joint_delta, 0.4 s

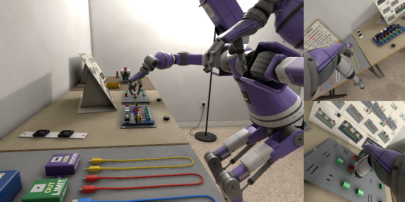R joints 123 63 -90 100 -116 59 -136, 609 -289 35, 0 0 -100, 100 1 0, 11, tips 15 28 124, 15 64 125, 7 44 74, -10 40 66. L joints 148 97 -61 127 100 -100 31, 348 367 259, 0 0 -100, -100 0 0, 96, tips 15 12 123, 21 -106 124, 4 -106 125, -13 -107 122. Torso joints 282. Base. Camera 633 942 317, -10 -96 -26, -99 10 1

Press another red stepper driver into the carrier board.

R497500499500497498502491t500506500i501492501m500500499r500500500 Lt500500500m500500500 B500500500
